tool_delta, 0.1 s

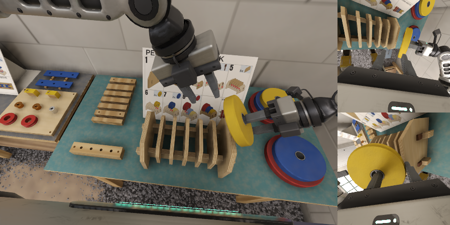R 217 375 203, -74 66 9, 66 75 -9, 58. L 78 252 218, 50 86 -6, 86 -50 -10, 43. Base. Head 4 56. Camera 591, 0 83 56, 100 0 0

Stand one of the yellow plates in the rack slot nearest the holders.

R500467532516500500490 L500500500 B500500500 E500499
